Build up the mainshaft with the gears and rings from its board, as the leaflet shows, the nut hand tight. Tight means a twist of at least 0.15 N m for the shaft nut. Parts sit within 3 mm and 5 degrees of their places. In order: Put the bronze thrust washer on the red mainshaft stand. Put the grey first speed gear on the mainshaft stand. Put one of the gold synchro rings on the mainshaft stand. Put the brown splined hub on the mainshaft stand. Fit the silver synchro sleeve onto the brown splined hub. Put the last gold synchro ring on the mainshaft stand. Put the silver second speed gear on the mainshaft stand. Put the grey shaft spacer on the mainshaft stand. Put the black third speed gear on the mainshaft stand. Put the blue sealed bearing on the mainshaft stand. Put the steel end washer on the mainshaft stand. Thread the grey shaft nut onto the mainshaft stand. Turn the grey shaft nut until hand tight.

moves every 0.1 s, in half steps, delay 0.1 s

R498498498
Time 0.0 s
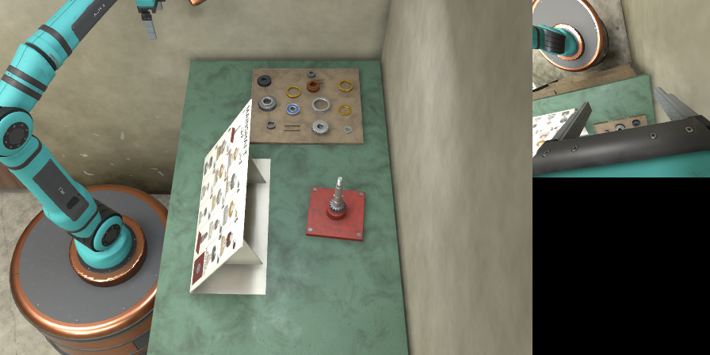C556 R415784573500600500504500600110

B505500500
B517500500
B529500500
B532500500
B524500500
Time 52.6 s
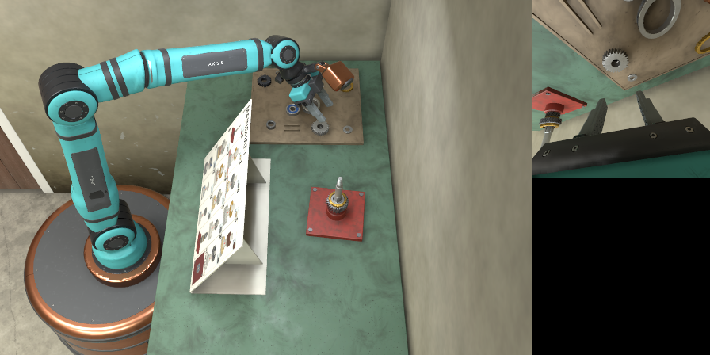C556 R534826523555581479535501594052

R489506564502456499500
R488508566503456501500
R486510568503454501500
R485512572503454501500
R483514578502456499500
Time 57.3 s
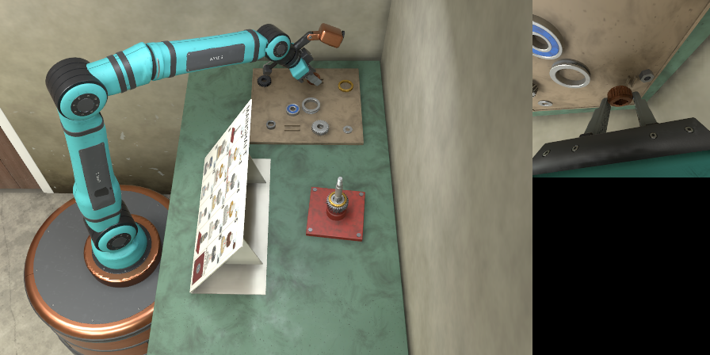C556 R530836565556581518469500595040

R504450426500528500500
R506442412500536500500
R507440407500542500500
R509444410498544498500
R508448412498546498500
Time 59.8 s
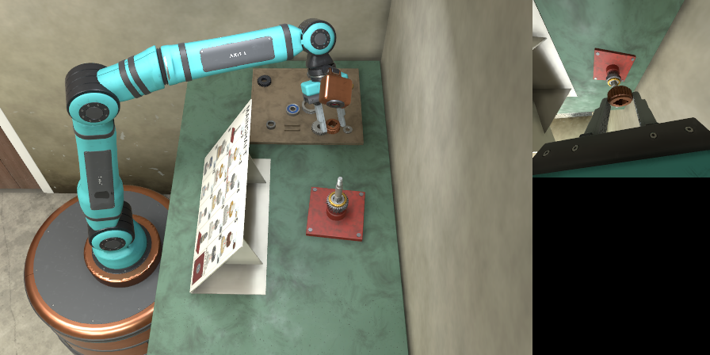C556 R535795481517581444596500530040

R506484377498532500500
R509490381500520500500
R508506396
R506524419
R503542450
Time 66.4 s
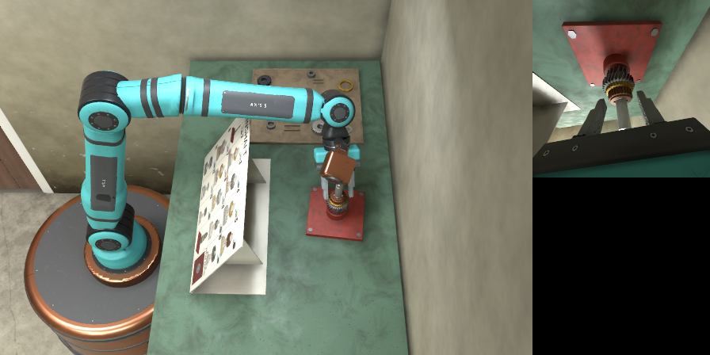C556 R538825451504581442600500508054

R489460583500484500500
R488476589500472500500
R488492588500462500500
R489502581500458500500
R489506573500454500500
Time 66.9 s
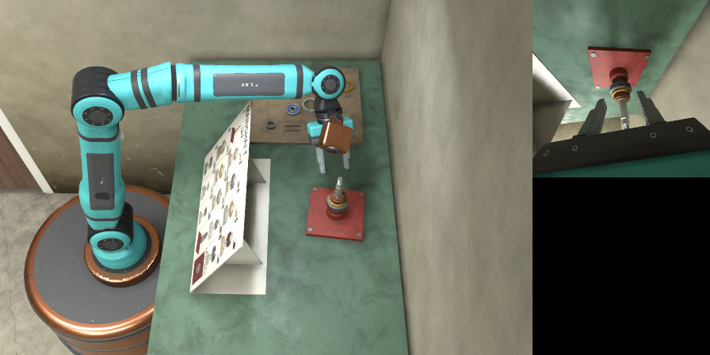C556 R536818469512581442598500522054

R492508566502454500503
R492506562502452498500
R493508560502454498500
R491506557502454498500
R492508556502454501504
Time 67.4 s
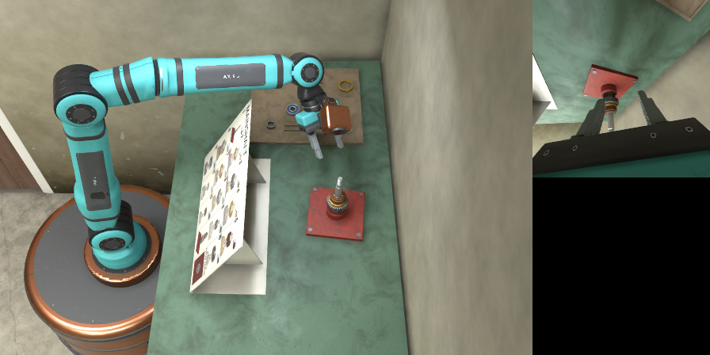C556 R535820484531581450584501554057

R492508554500452500500
R492506555501452498500
R493508555501454498500
R492506556503454499504
R491508555503454500500
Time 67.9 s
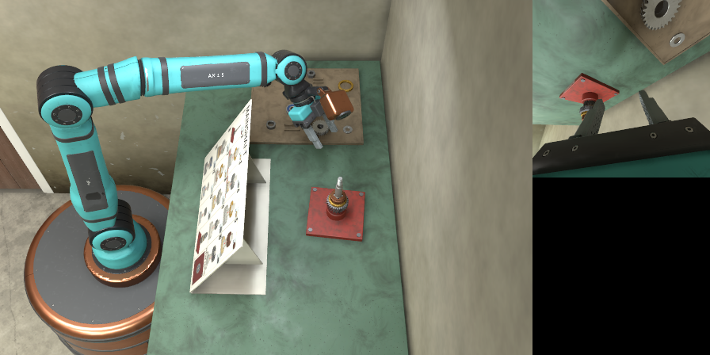C556 R533822496547581464560501580061

R492508555503452500500
R490508554501452499500
R491510555501454499504
R489510557502454499500
R489512558503454501500
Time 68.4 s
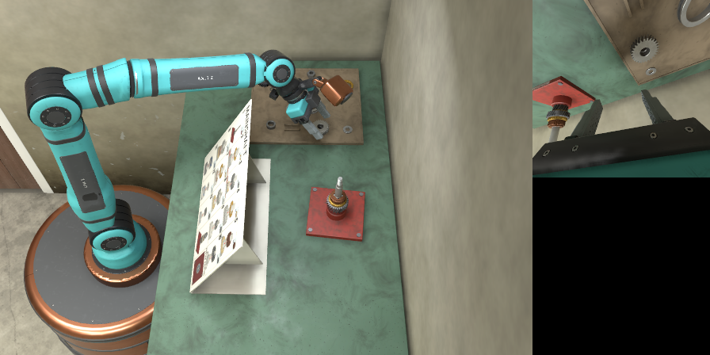C556 R532825509556581483528501596069

R488512558503452501500
R488512562502452499500
R485514564502454499500
R484516568500454500500
R483520572500454500500
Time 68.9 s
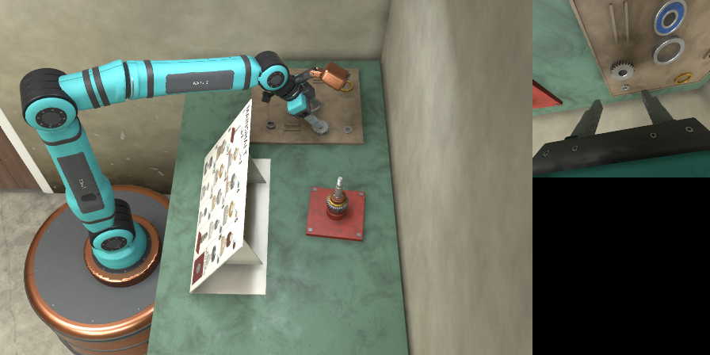C556 R529828522558581504493501600069

R483522578502456500500
R480526580502464500500
R481526577502474500500
R485522562502484502500
R488518545
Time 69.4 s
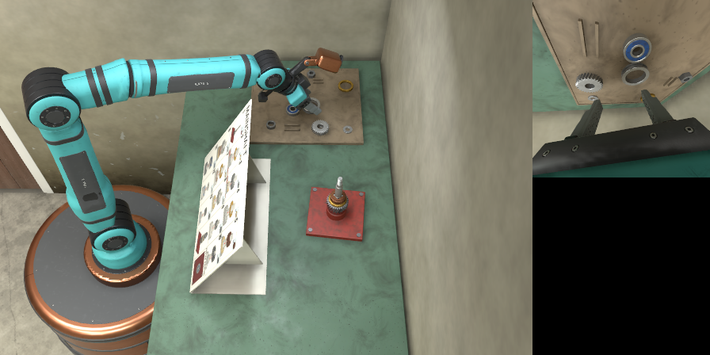C556 R526833539555581520464501593069

R492510527
R495506516
R497500508
hold
hold
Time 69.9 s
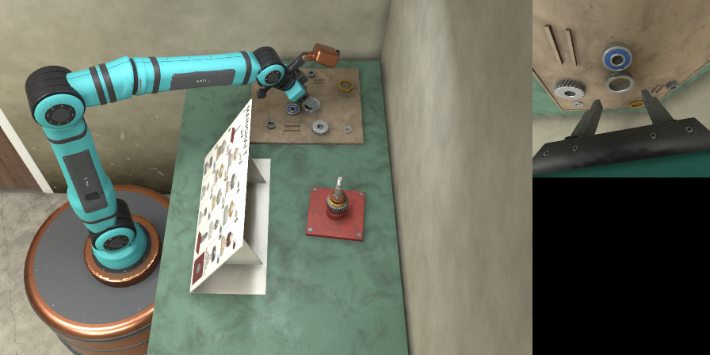C556 R524836546553582523461500592069

hold
R502506500
R508514503
R512528505
R512536505
R508534503
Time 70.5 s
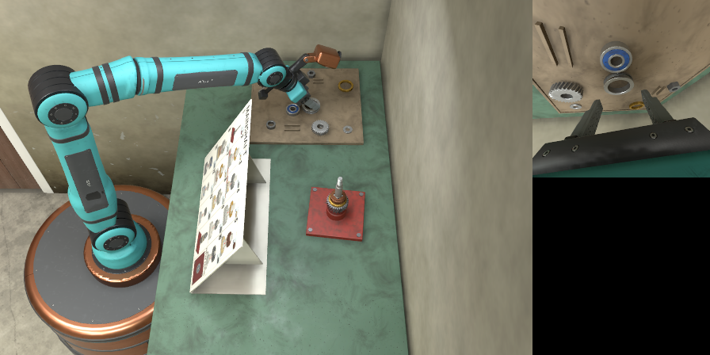C556 R526839547553582523461500592069

R504528500
R500518500
R498512500
hold
R498502498
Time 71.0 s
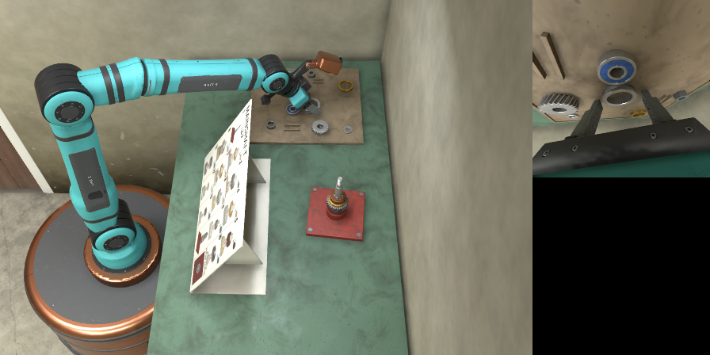C556 R527845547553582523461500592069

hold
hold
hold
R498496498500500498460
R498496498500500498460
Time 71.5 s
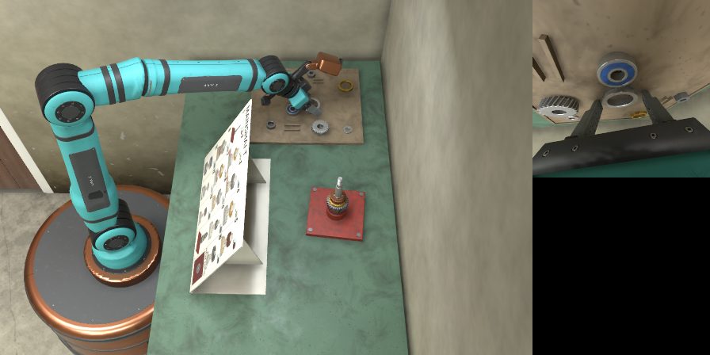C556 R527846547553582523461500592069

R498496500500500500460
R498496500500500500490
R498496500500500500490
R498494498500500500490
R498492498
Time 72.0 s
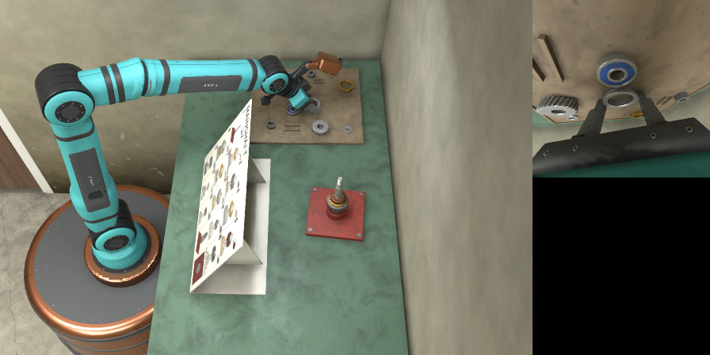C556 R527846547554581523461500592056

R498484498
R498474498
R498462498
R498456498
R498460498
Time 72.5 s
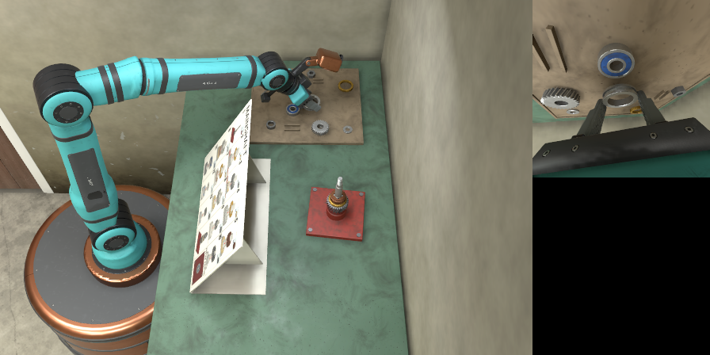C556 R527841547553581523461500592056

R498468500
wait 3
R498496498
hold
R498494496500502500500
R499488486500506500500
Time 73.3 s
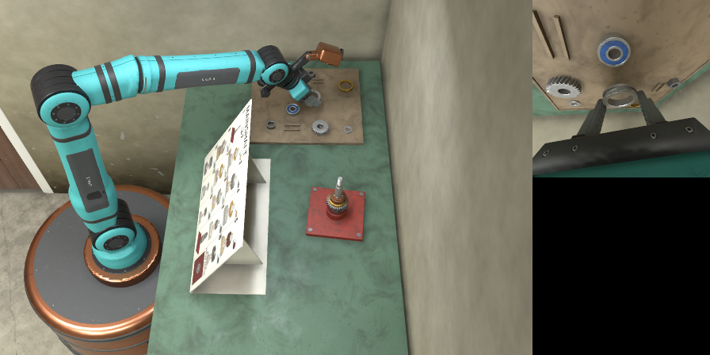C556 R527837547553581523461500592056

R502478474500512500500
R506462452500522498500
R510450436500532498500
R510444426500540498500
R510446426500544500500
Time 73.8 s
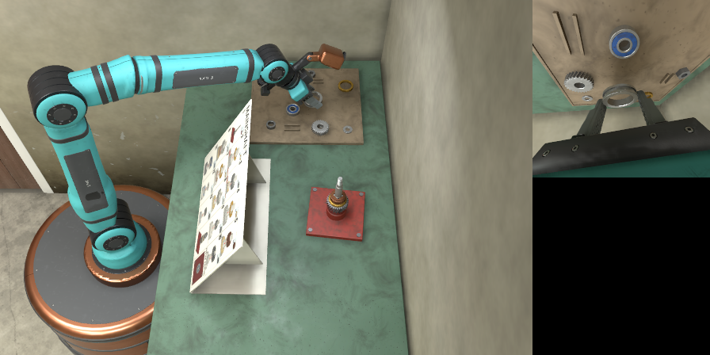C556 R528832540556581517472500596056

R508452429498546500500
R508454434498546500500
R506458437498548500500
R507458439499548498500
R507460440499546498500
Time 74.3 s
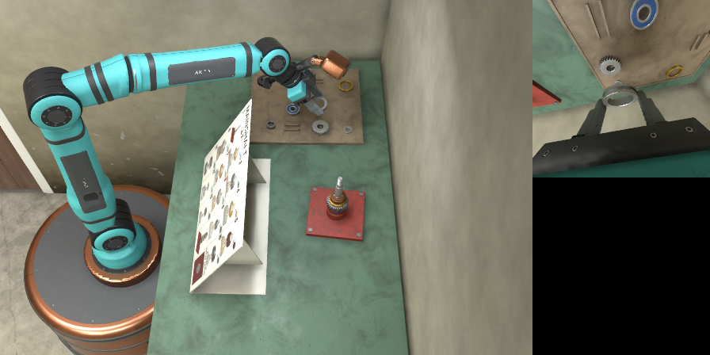C556 R531822525558581497506500600056

R505462440497546499500
R504464442498546501500
R503466443498546501500
R504464442498546501500
R502464442500546500500
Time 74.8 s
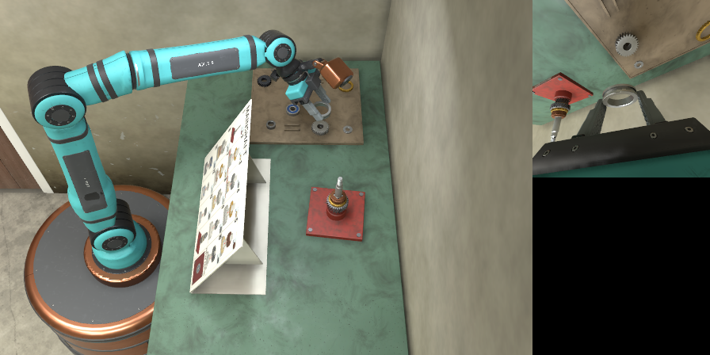C556 R532814513554581477540499592056

R501466445500548500500
R502468446497548500500
R502470444497546500500
R502468442497546501500
R500468441500546500500
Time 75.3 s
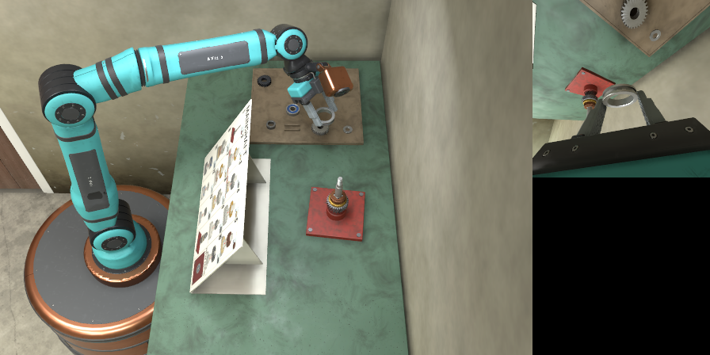C556 R533807501542581460569500572056

R502468442500546500500
R501470441499546502500
R500470437499546502500
R502470437498546502500
R502470434498546500500
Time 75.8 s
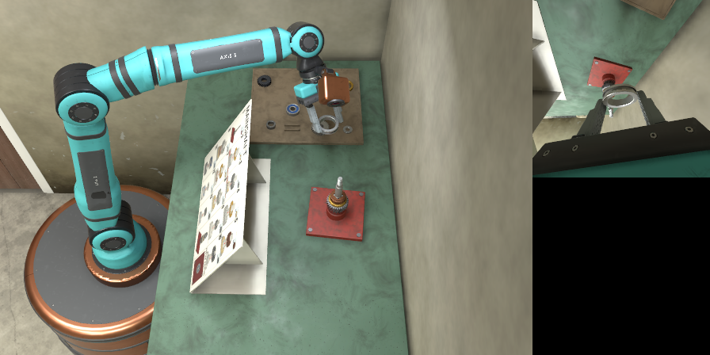C556 R534801488526582448590500544056

R502472430498548500500
R503474424500546500500
R504476414500546502500
R507480404500544502500
R509484396498534500500
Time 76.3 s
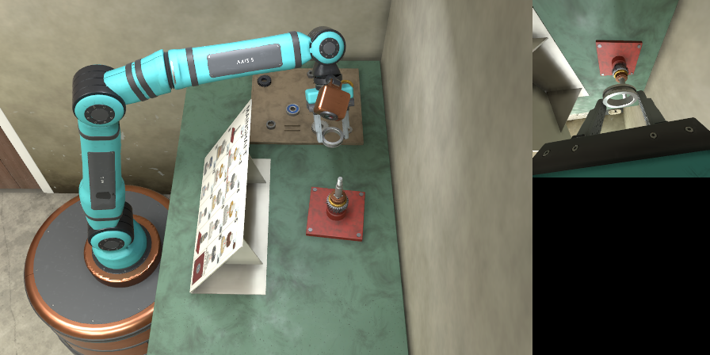C556 R535795472507582443599499511056

R512492393498520501500
R509510408
R508530429
R506548459
R501558480
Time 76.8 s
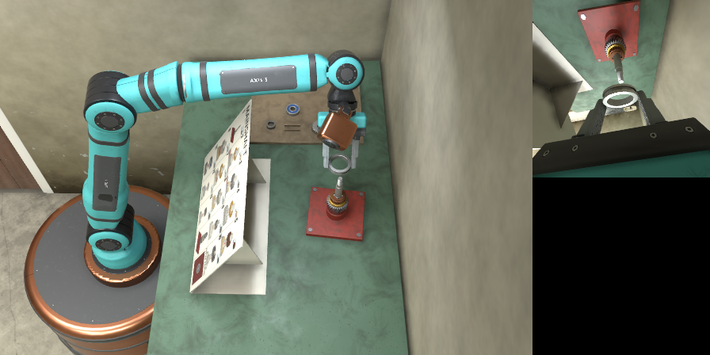C556 R537796452497582442600500495056

R500562494
R497566499
R498570501
R498572501
R498560501
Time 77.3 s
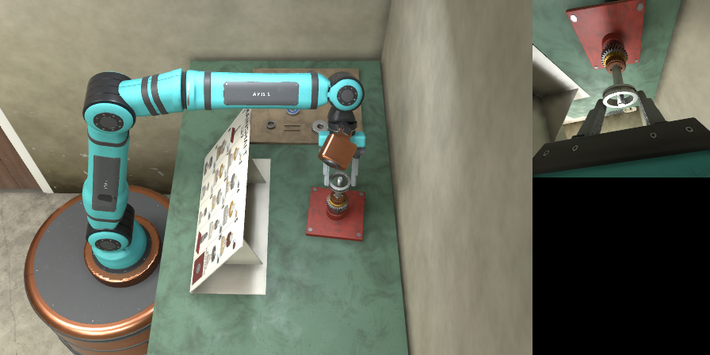C556 R538810449497581442600500495056

R498546501
R498530501
R498520501
hold
hold
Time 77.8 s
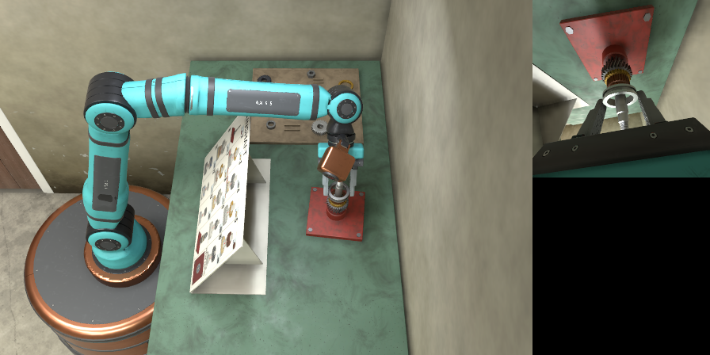C556 R538821449497581442600500495056

hold
R497498499
R497500499
R498504501
R498506501
R498508501
